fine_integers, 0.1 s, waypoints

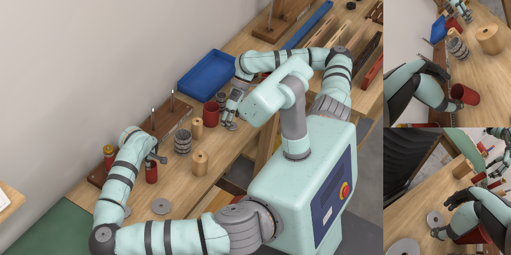R 425 -275 36, 0 0 -100, -1 100 0, 50, tips 12 8 104, 18 71 105, 3 71 105. L 507 65 98, 0 0 -100, -39 92 0, 48, tips 13 -9 104, 18 -69 105, 3 -70 105. Base. Camera -168 884 1350, 38 -58 -72, -82 -57 3
42525,-27549,3575,-214,31412,55,4975,1234,834,10445,1820,7077,10523,312,7060,10520,50652,6463,9781,-6265,30757,22,4836,1290,-880,10426,1784,-6948,10514,286,-7003,10521,0,0,0

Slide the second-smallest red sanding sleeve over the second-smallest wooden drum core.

42519,-27551,3574,-215,31410,59,5015,1239,809,10444,1817,7097,10523,315,7079,10523,50675,6444,8759,-6265,30756,18,4876,1356,-861,10427,1789,-6967,10515,290,-7010,10518,4,13,-1
